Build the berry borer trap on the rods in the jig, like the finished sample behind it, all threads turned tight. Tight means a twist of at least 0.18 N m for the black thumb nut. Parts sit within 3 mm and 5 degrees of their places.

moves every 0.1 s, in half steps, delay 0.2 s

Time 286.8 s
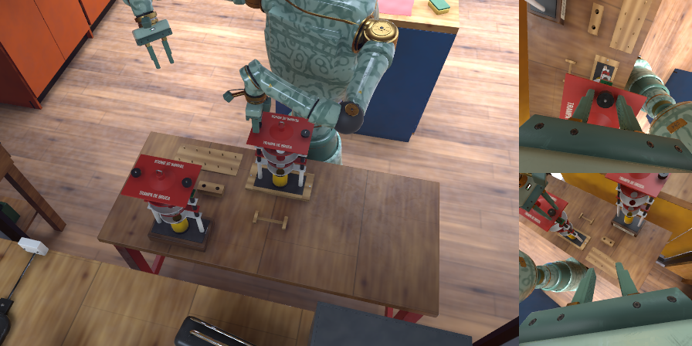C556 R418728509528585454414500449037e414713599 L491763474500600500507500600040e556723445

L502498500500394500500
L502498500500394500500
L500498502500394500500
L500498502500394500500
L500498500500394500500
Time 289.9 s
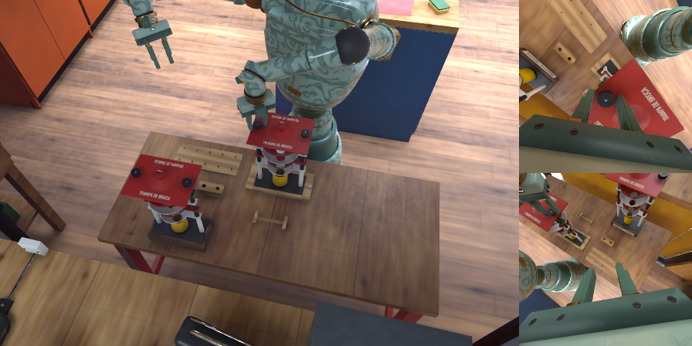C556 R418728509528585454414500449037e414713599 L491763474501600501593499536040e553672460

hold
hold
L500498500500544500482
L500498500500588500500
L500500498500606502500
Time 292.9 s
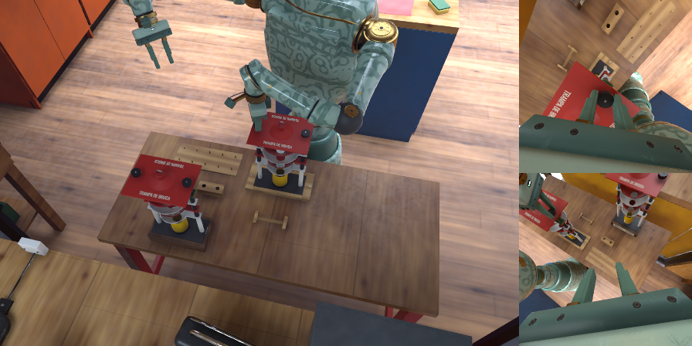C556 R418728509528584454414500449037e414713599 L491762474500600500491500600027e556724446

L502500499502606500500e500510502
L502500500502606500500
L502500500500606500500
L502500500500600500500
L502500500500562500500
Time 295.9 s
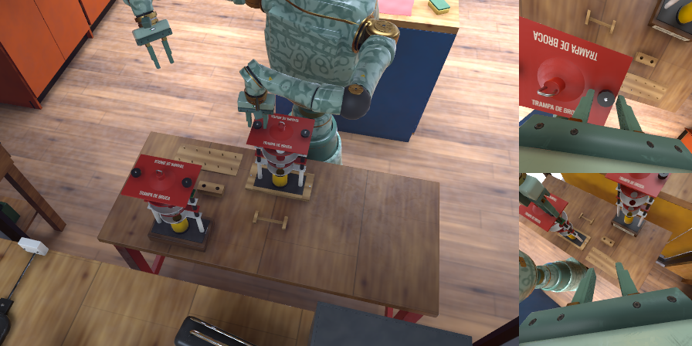C556 R418728509528585454414500449037e414713599 L491763474500600500400500505040e557706445

L501500502500394500500
L500498502500394500500
L500498500500394500500
L502498500500394498500
L502498500500396498500
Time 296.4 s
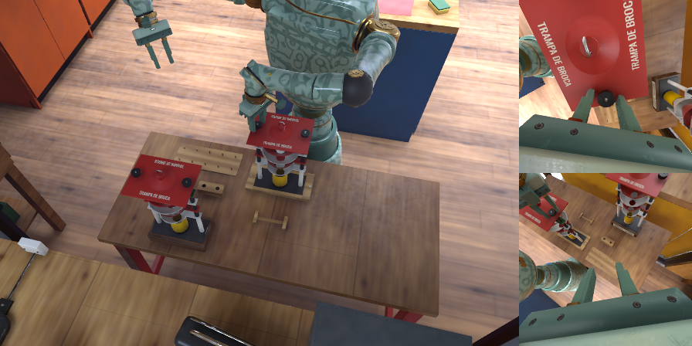C556 R418728509528585454414500449037e414713599 L491763475500600500442500419040e557696446

L500498500500394500500
L500498500500394500500
L501498502500394500500
L501500502500394500500
L502500500500394500500
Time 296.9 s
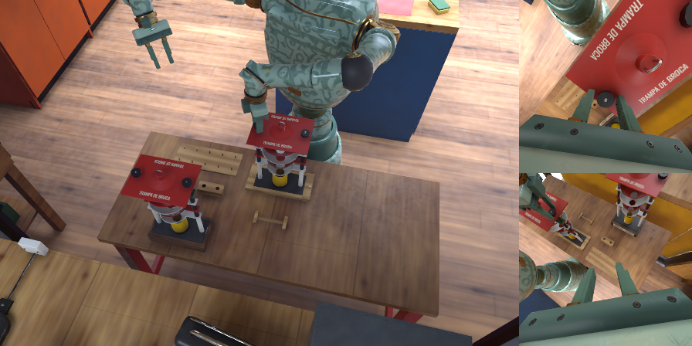C556 R418728509528585454414500449037e414713599 L491763474501600500536500407040e556685451

L500498500500396500500
L500498500500394500500e494480515
L502498500500394498500e499496504
L502500500500392498500
L500500500500400500500
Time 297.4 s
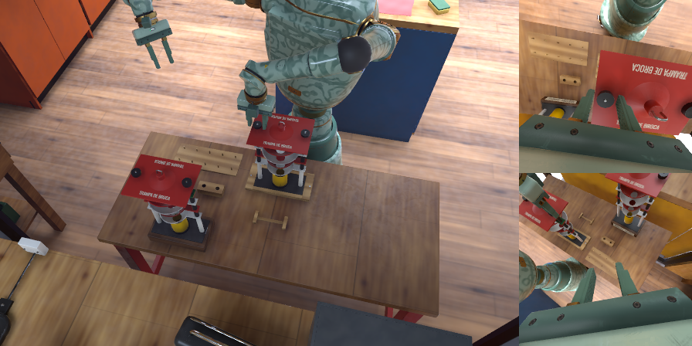C556 R418728509528584454414500449037e414713599 L491763475501600500598499479040e554676456

L501498502500438500500
L501498502500478500500
hold
hold
L500498500500546502482
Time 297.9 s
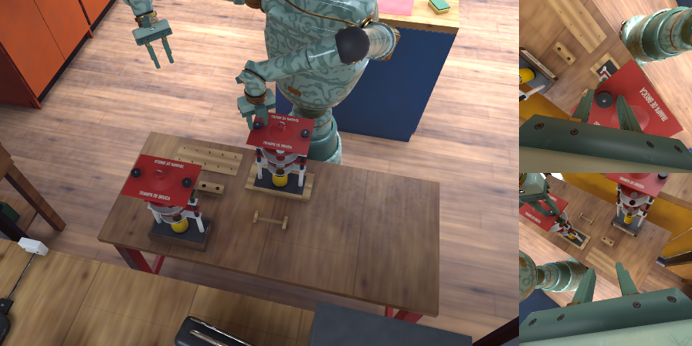C556 R418728509528584454414500449037e414713599 L491763475501600501593499537040e552672460

L500498500500590502500
L502500500500606500500
L502500499500608500500
L500500498500606500500
L500500500500604500492
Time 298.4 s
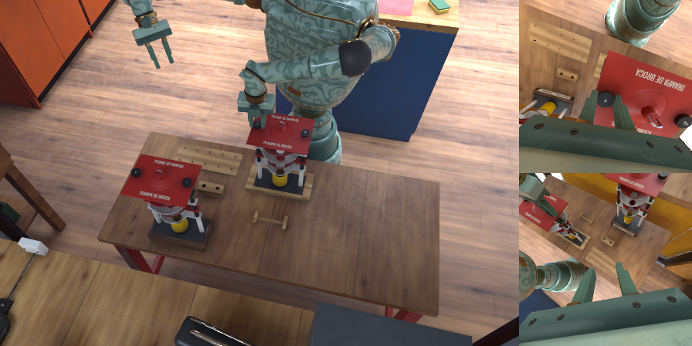C556 R418728509528585454414500449037e414713599 L491763475501600500597499475027e554678455

L500500500501606502500
L500500500501608502500
L500500502502608500500
L500500502500606500500
L500500502502606500500
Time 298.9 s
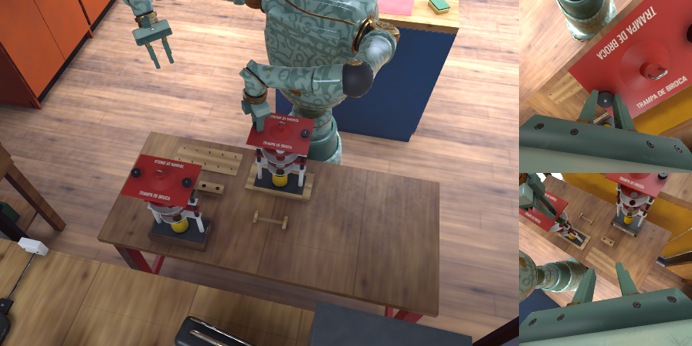C556 R418728509528585454414500449037e414713599 L491763474500600500532500405027e557689449

L500500502502606500500
L500500502502606500500
L500500502502606500500
L500500502502606500500
L500500502502608500500
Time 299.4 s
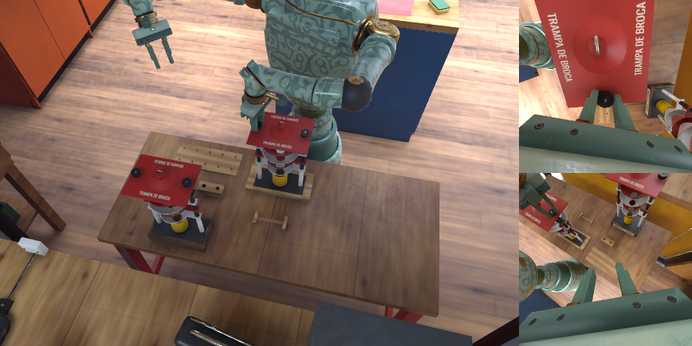C556 R418728509528585454414500449037e414713599 L491763474500600500438500422027e557700446

L500500502502606500500
L500500502502606500500
L501500502500608502500
L501500502500608502500
L501500502502606500500
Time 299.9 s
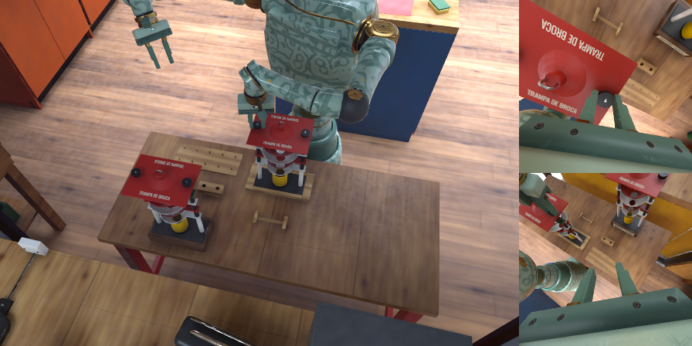C556 R418728509528585454414500449037e414713599 L491763474500600500400500509027e557710444

L501500502502606500500e497544503
L501500502501606502500
L502500500501606502500
L502500500502606500500
L502500500502604500500e494542509
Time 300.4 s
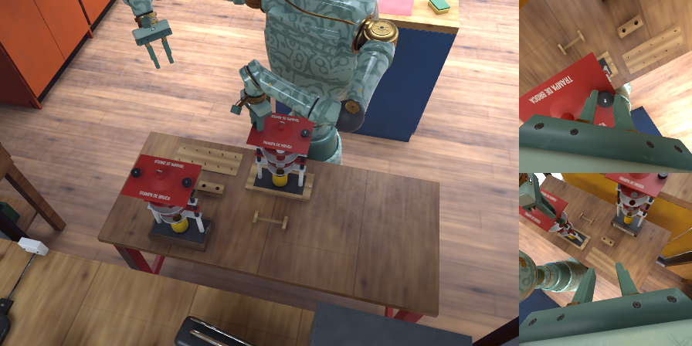C556 R418728509528584454414500449037e414713599 L491763474500600500454500589027e556720445

L502500500500606500500
L502500500500608500500e496524507
L502498499502606500500e501508502
L502498500502606500500
L502500500500606500500
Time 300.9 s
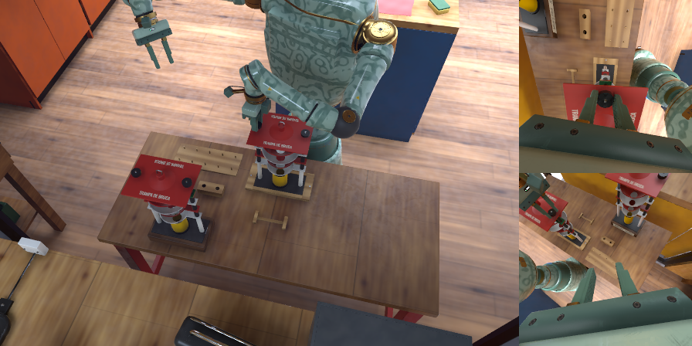C556 R418728509528584454414500449037e414713599 L491763474500600500549500587027e555729447

L502500500500600500500
L502500500500564500500
hold
hold
hold
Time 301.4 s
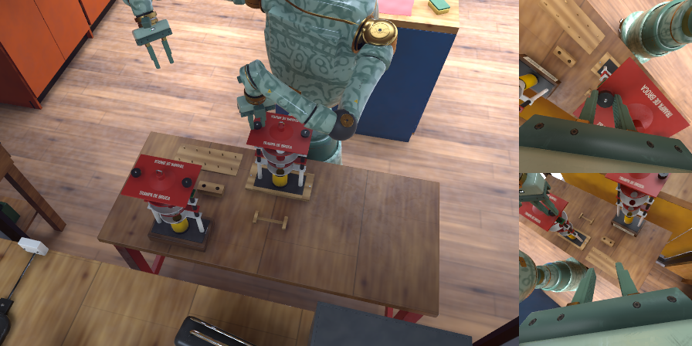C556 R418728509528584454414500449037e414713599 L491763474500600500596500528027e554735449

L502498499500500500513
hold
hold
hold
L500500502500476500500
L500500502500434500500
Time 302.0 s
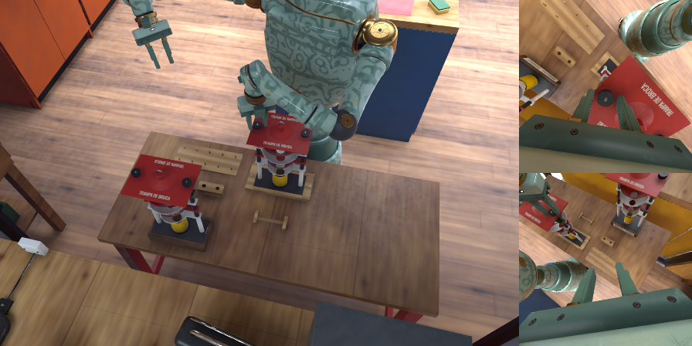C556 R418728509528585454414500449037e414713599 L491763474500600500596500528040e554735449

L500500500500404500500
L502498500500394500500
L502498500500392500500e507466489
L502498500500392500500
L500500502500394500500
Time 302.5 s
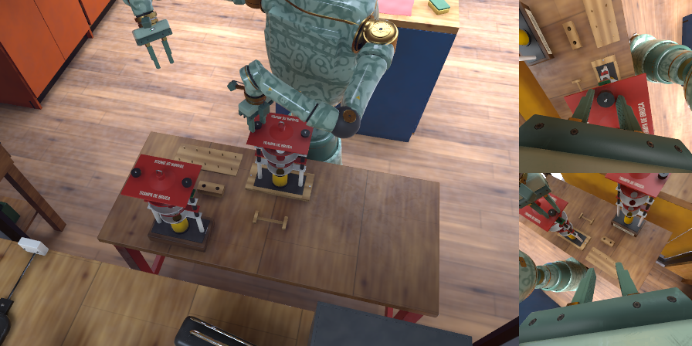C556 R418728509528585454414500449037e414713599 L491763474500600500562500578040e555728447

L500498502500394500500
L502498500500394500500
L502498500500394500500
L500500500500394500500e502468499
L500500500500396500500
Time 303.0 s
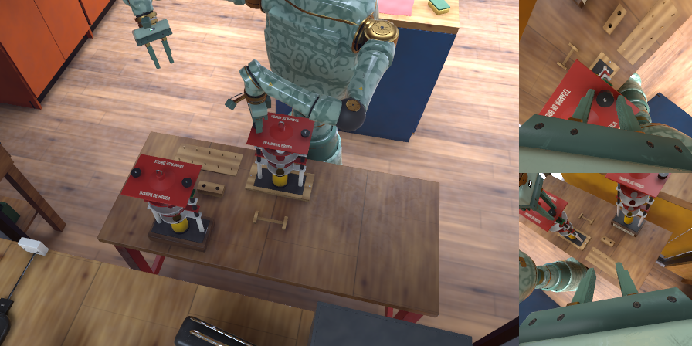C556 R418728509528584454414500449037e414713599 L491763474500600500467500595040e557718445

L502500500500396500500
L502498500500394500500
L500498502500394498500
L500498502500394498500
L502498500500394500500
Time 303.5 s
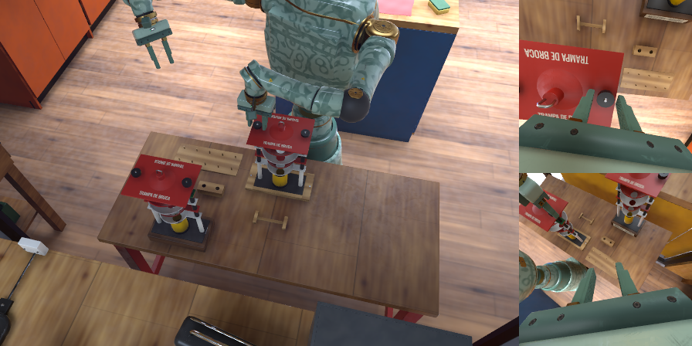C556 R418728509528585454414500449037e414713599 L491763474500600500403500525040e557708444

L502498500500394500500
L502498500500392500500
L500498502500392500500
L500498500500394500500
L502500500500394500500
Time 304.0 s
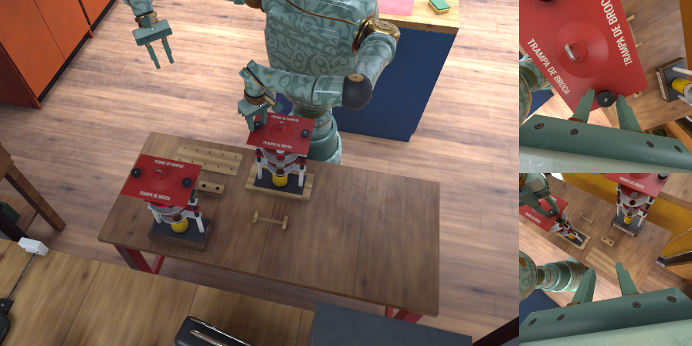C556 R418728509528585454414500449037e414713599 L491763474500600500427500432040e557697446

L501500502500394500500
L501498502500394498500
L500498500500394498500
L500498500500394500500
L502498500500394500500
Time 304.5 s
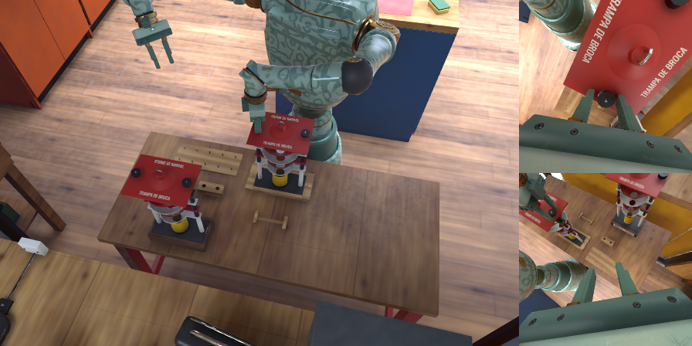C556 R418728509528585454414500449037e414713599 L491763474501600500517500401040e556686450

L501500502500394500500
L502500500500394500500e494476517
L502498500500394500500e498486510
L502498500500394500500e498490508
L500500500500394500500
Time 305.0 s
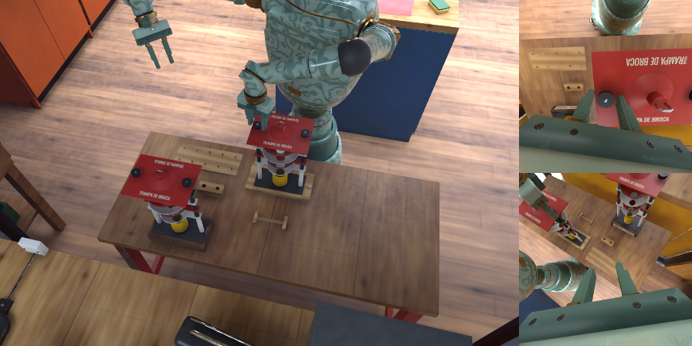C556 R418728509528585454414500449037e414713599 L491763475501600500592499460040e554677456

L500500500500418500500
L500498502500458500500
hold
hold
hold
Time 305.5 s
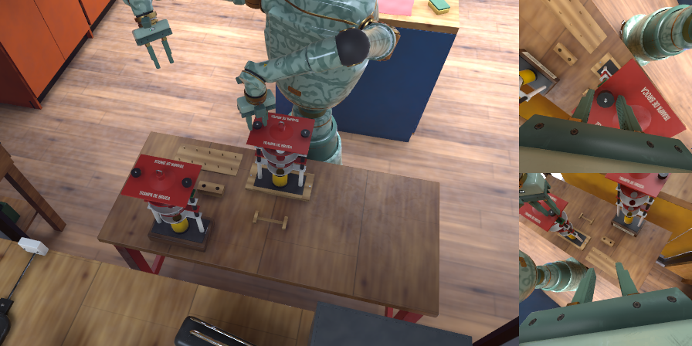C556 R418728509528584454414500449037e414713599 L491763475501600501593499536040e553673459

hold
L502500500500546500482
L502500500500590500500
L502500499500606500500
L500500498500606500500
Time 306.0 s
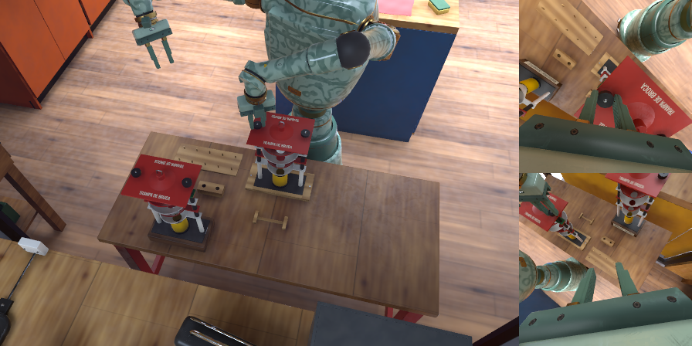C556 R418728509528584454414500449037e414713599 L491763475501600501599499515027e553674458

L500500500500606502492
L500500500501606502500
L500500500502606500500
L500500500502606500500
L500500502501606502500
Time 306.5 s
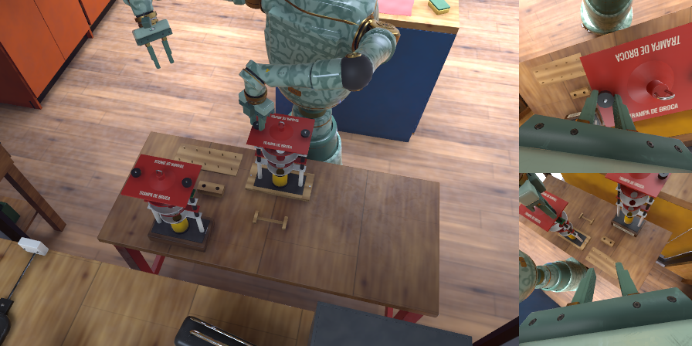C556 R418728509528584454414500449037e414713599 L491763474501600500566499425027e556685451

L500500502501606502500
L500498502502606500500
L500498502502606500500
L500498502502606500500
L500498502502606500500
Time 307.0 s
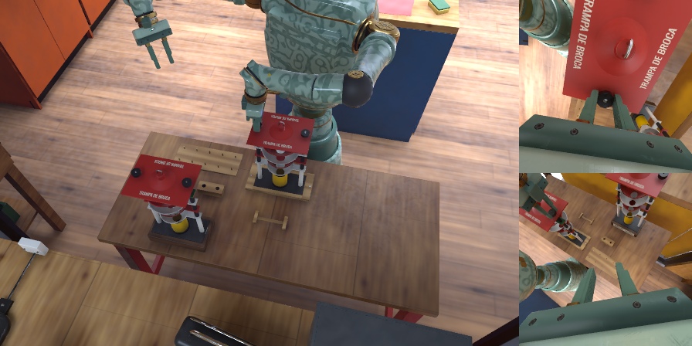C556 R418728509528585454414500449037e414713599 L491763474500600500473500404027e557696446

L500498502502606500500
L500498502502606500500
L500498502500606500500
L500498502500606500500
L501498502500608500500
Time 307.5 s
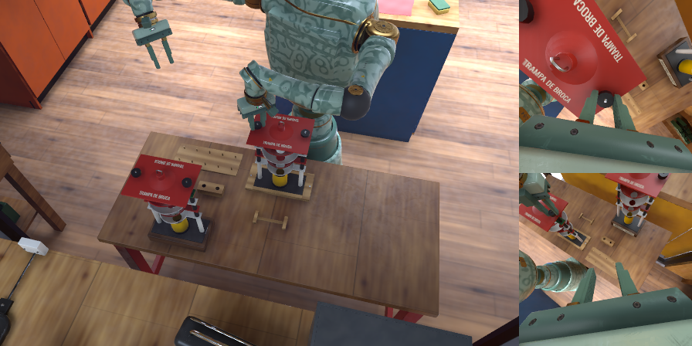C556 R418728509528585454414500449037e414713599 L491763474500600500405500469027e557707444

L501498502502606500500
L501498502502606500500
L501498502501606502500
L502498500501608502500
L502498500501606502500e496544507
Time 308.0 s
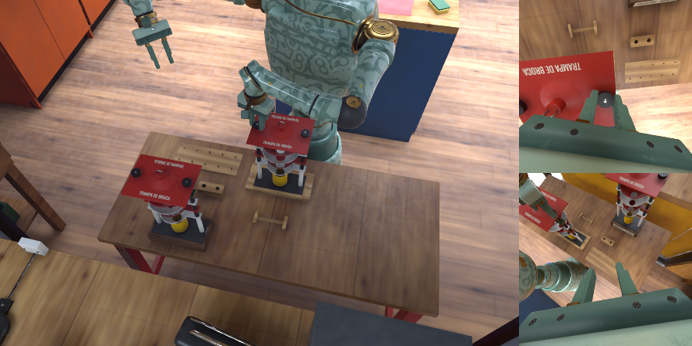C556 R418728509528585454414500449037e414713599 L491763474501600500423500563027e556716445

L502500500502606500500
L501500502502606500500
L501500502502606500500
L502500500502606500500e497526505
L502498500502606500500e500512502
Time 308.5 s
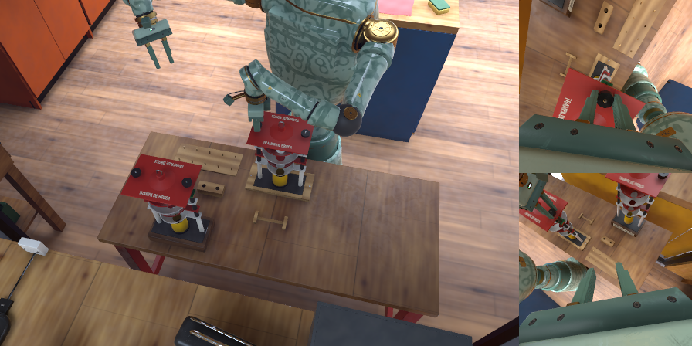C556 R418728509528584454414500449037e414713599 L491763474500600500511500599027e555726446

L502498500500606500500
L502498500500608500500
L502500500502600500500
L502500500502562500500
hold
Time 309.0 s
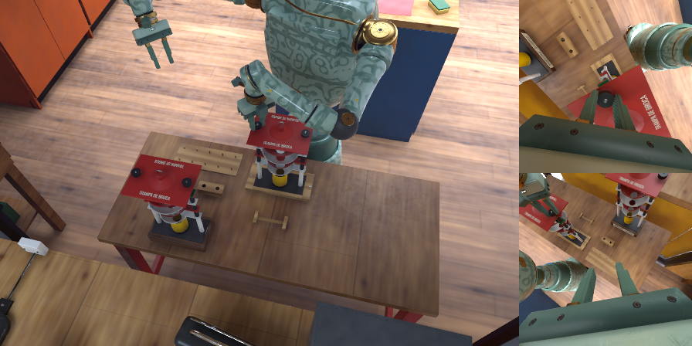C556 R418728509528584454414500449037e414713599 L491763474500600500589500545027e554733448

hold
hold
L502498500500500500513
hold
hold
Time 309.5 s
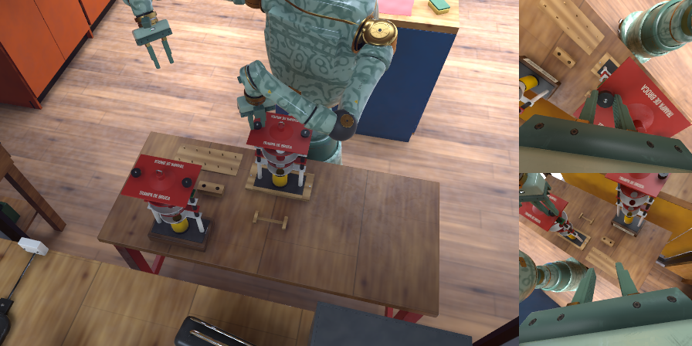C556 R418728509528584454414500449037e414713599 L491763474500600501596500528032e554735449

hold
L500500500500474500500
L500500500500434500500
L502498500500404500500
L502498500500396500500
L500498500500396500500e504466491
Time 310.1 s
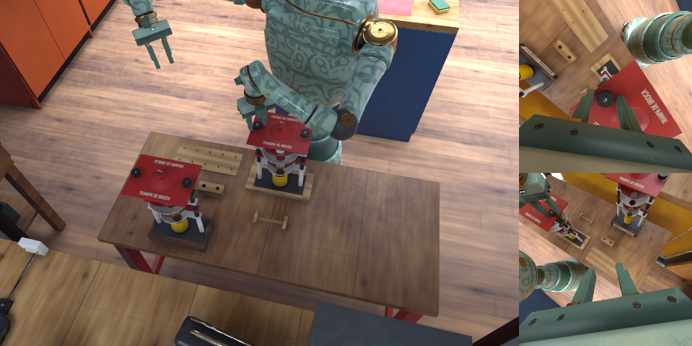C556 R418728509528585454414500449037e414713599 L491763474500600501587500549040e554733448

L500500500500394498500
L501500502500394498500
L502498500500394500500
L502498500500394500500
L502498500500396500500e503468497
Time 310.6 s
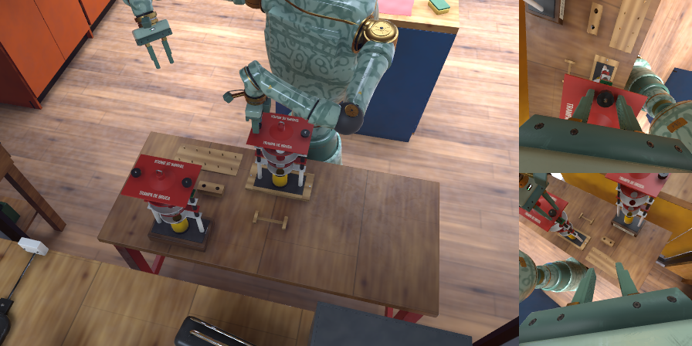C556 R418728509528585454414500449037e414713599 L491763474500600501508499600040e556722445

L500498500500396500500
L500498502500394500500
L500498502500394498500
L502500500500396498500
L502500500500396500500
